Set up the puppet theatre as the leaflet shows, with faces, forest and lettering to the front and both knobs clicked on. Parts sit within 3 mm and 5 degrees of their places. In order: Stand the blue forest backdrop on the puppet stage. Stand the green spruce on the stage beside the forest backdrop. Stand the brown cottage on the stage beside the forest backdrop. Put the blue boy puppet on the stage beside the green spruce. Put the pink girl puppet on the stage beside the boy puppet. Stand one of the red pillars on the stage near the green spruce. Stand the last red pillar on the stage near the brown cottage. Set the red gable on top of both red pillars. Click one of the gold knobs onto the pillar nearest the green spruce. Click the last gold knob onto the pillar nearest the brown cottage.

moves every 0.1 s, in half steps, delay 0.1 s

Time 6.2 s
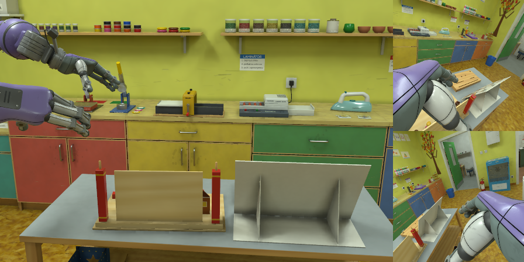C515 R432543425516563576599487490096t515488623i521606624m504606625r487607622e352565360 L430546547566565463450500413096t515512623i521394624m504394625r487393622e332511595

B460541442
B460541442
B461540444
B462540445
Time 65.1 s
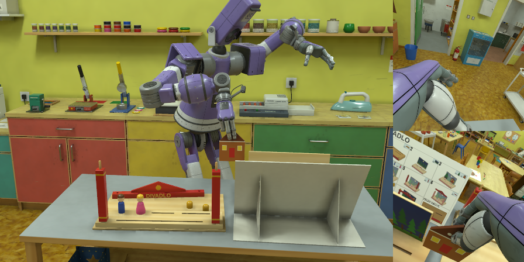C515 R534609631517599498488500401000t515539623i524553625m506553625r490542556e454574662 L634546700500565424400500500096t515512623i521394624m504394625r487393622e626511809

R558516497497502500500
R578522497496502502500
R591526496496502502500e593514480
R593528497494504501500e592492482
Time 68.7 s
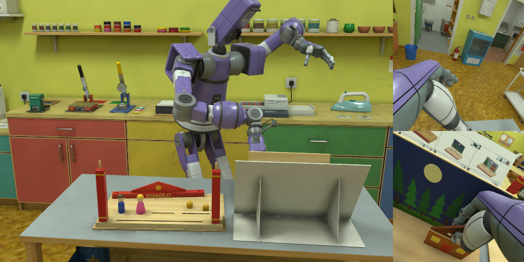C515 R565643629515599492485494401000t515539623i524553625m506553625r490542556e487587660 L634546700500565424400500500096t515512623i521394624m504394625r487393622e626511809

Rt500499500i500501500m500501500r500499500
Rt500499500i501501500r500499500
Rt500499500i501502500m500502500
Rt500499500i500502500m500502500
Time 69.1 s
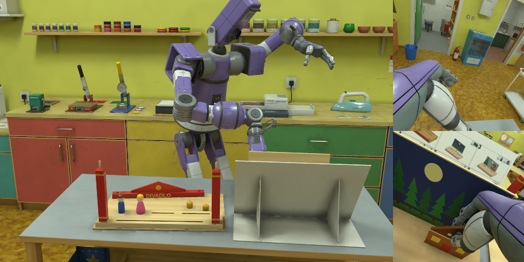C515 R566643630515599492485494401004t514536624i524554626m506555625r490542556e487587660 L634546700500565424400500500096t515512623i521394624m504394625r487393622e626511809

Rt500496500i500506500m500505500r500500501
Rt501496500r500499505
Rt501498500
Rr500499506
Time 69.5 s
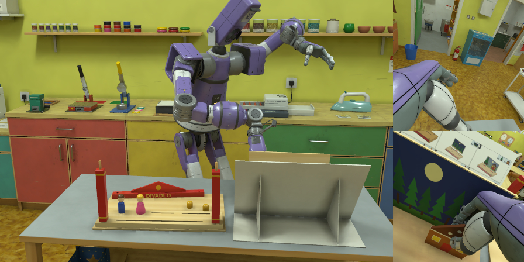C515 R566643630515599492485495401012t515532624i524560626m506560625r490541559e487587660 L634546700500565424400500500096t515512623i521394624m504394625r487393622e626511809

Rr500499505
R500494500r500499504
R500484500r500500503
R500468500
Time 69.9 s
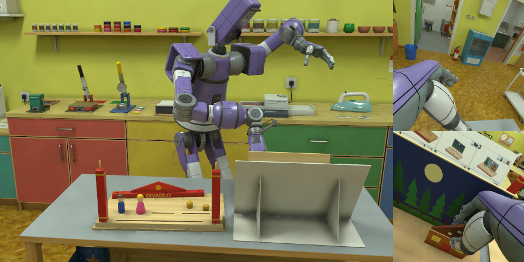C515 R566642630515599492485495401013t515533624i524561626m506560625r490540565e487587660 L634546700500565424400500500096t515512623i521394624m504394625r487393622e626511809

R500454500
R498436499
R498424499
R500418500
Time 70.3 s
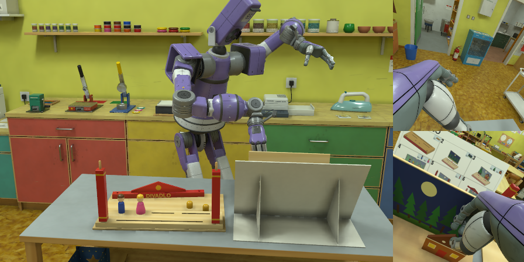C515 R565631630515599492485494401013t515533624i524561626m506560625r490541566e486583659 L634546700500565424400500500096t515512623i521394624m504394625r487393622e626511809

R502422501e503450482
R500438500e503454485
R500460500
R500480500
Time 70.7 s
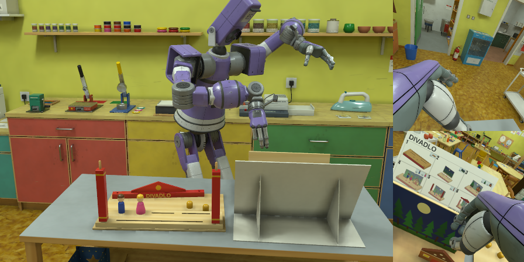C515 R566616630515599492485494401013t515533624i524561626m506560625r490541566e486573655 L634546700500565424400500500096t515512623i521394624m504394625r487393622e626511809

hold
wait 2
Rt500496501i500505500m500505500
hold
hold
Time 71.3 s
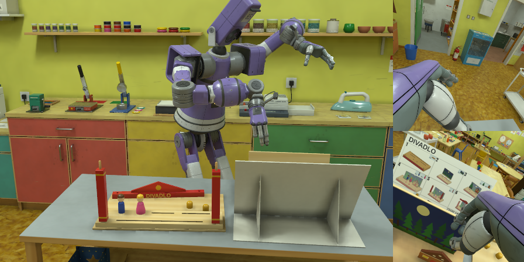C515 R566614630515599492485494401014t515532624i524561626m506561625r490541566e487572655 L634546700500565424400500500096t515512623i521394624m504394625r487393622e626511809

Rt500498500
hold
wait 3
R500506500
R500514500
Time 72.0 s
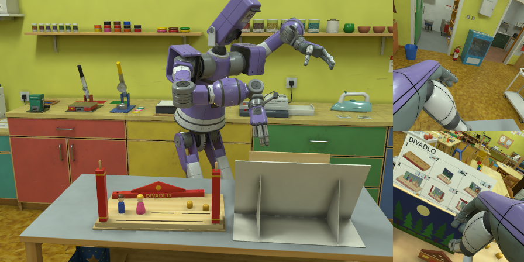C515 R566614630515599492485494401022t515528624i524566626m506565625r490541566e487572655 L634546700500565424400500500096t515512623i521394624m504394625r487393622e626511809

R500522500503498500500
R500528500
R497534500503498500500
R499538502503498500500
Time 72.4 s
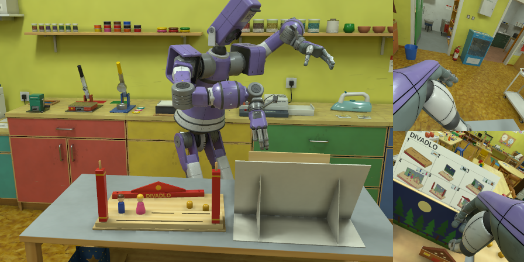C515 R566619630515599494486496401022t515528624i524566626m506565625r490541566e486574655 L634546700500565424400500500096t515512623i521394624m504394625r487393622e626511809

R500536500503498500500
R502536501504498498500
R499538502504498498500
R499538502
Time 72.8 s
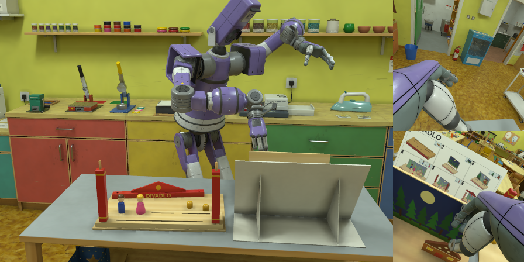C515 R566626630516599496487498401022t515528624i524566626m506565625r490541566e485577656 L634546700500565424400500500096t515512623i521394624m504394625r487393622e626511809

R500536500
R500538500
R500538500
R500536500
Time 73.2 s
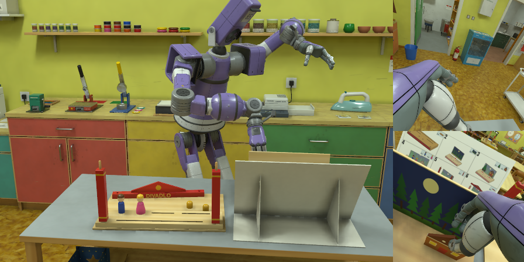C515 R565635630516599498488499401022t515528624i524566626m506565625r490541566e485581658 L634546700500565424400500500096t515512623i521394624m504394625r487393622e626511809

R498530499
R500524497
R500516497
R501508498
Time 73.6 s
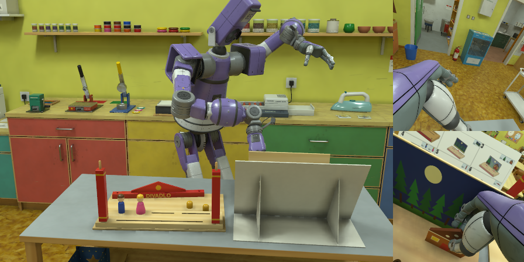C515 R565642630516599497488499401022t515528624i524566626m506565625r490541566e485584659 L634546700500565424400500500096t515512623i521394624m504394625r487393622e626511809

R501502498
hold
Rt500504500i500496500m500497500
Rt500506500i500493500m500495500
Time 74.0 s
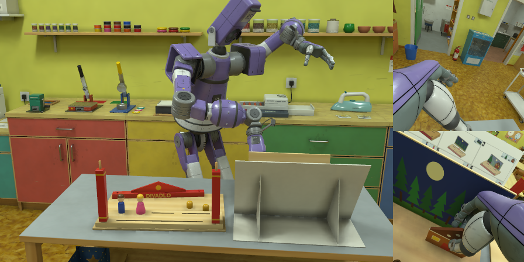C515 R565643630516599497488499401022t515528624i524565626m506565625r490541566e486584659 L634546700500565424400500500096t515512623i521394624m504394625r487393622e626511809

hold
Rt500505500i499493500m500495500
Rt500505500i499493500m500495500
Rt500505500i500493500m500495500
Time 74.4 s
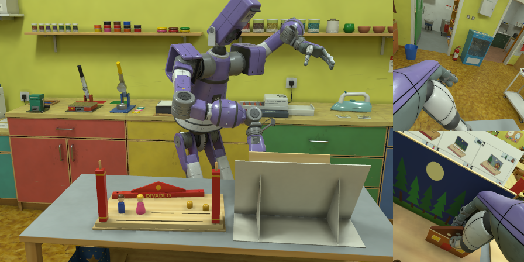C515 R565643630516599497488499401009t515535625i524558626m506559625r490541566e486584659 L634546700500565424400500500096t515512623i521394624m504394625r487393622e626511809

Rt500505500i500494499m500495500
Rt500500499i500498499m500495500
Rt500503499i499497499m500497500
Rt501518493i497489496m500494496r500500499
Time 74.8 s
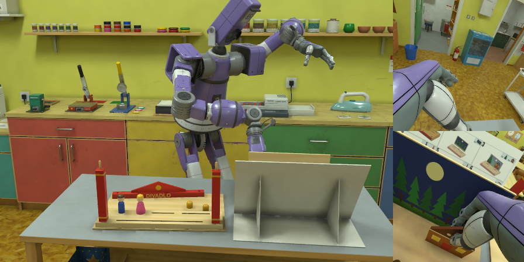C515 R565643630516599497488499401003t515535625i524554626m506554626r490541566e486584659 L634546700500565424400500500096t515512623i521394624m504394625r487393622e626511809

Rt504534485i496483493m499488492r500500497
Rt506543476i494478489m498483488
Rt504533484i495483492m499487492
Rt500511496i496494498m500496498r500500501
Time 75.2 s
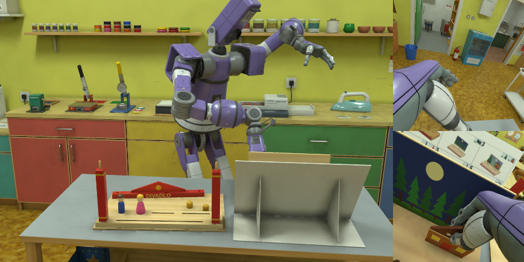C515 R565643629516599497488499401000t516538624i526552626m507553624r490541563e486584659 L634546700500565424400500500096t515512623i521394624m504394625r487393622e626511809

Rt500498500i501500500m499501501r500500502
Rt500498500i504502500m498502501
Rt500498500i501502500m499502501
Rt500498500i500503500m500503500
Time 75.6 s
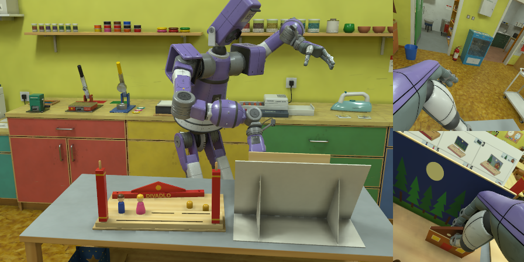C515 R565643630516599497488499401004t515535625i524554626m507555625r490541565e486584659 L634546700500565424400500500096t515512623i521394624m504394625r487393622e626511809

Rt500495500i500506500m500505500
Rt500497500i500506500r500500501
Rt500499500i500504499
Rt500502500
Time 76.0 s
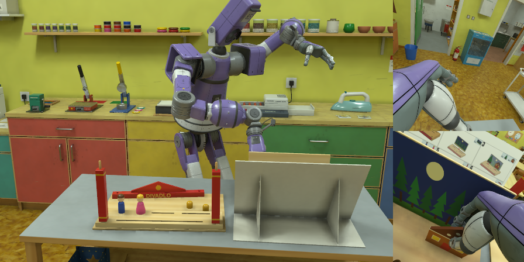C515 R565643630516599497488499401013t515531625i524560626m507559625r490541566e486584659 L634546700500565424400500500096t515512623i521394624m504394625r487393622e626511809

hold
hold
hold
hold
Rt500498500i500502500m499503500
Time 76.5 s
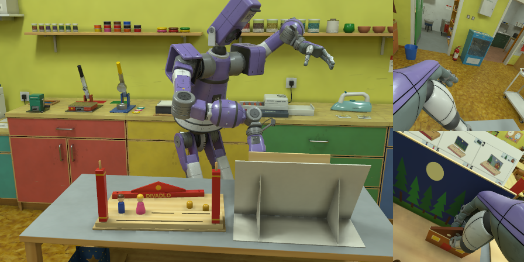C515 R565643630516599497488499401012t515533625i524561625m507560625r490541566e486584659 L634546700500565424400500500096t515512623i521394624m504394625r487393622e626511809

Rt500495500i500505500m499505500
hold
Rm500503500
hold
hold
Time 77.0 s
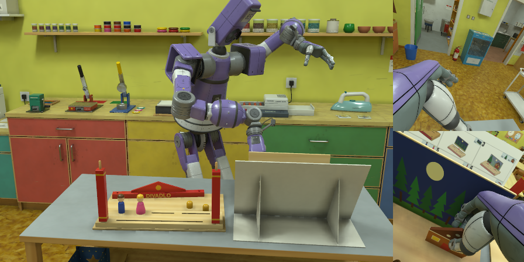C515 R565643630516599497488499401021t515529625i524565625m506564625r490541566e486584659 L634546700500565424400500500096t515512623i521394624m504394625r487393622e626511809

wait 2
Rt500507500i500496500m500495500
hold
Ri500496500m500495500
Rt500506500i500495500m500495500
Rt500505500m500495500
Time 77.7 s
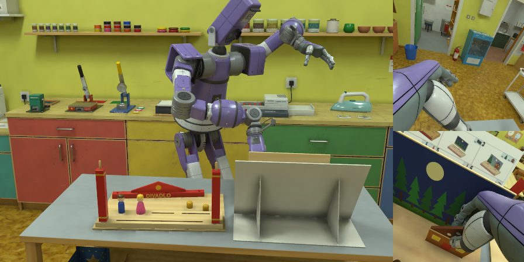C515 R565643630516599497488499401011t515535625i524562625m506561625r490541566e486584659 L634546700500565424400500500096t515512623i521394624m504394625r487393622e626511809

Rt500505500i500495500m500495500
Rt500506500i500495500m500494500
Rt500501499i500495500m500500499
Rt500504499i500499500m500498499
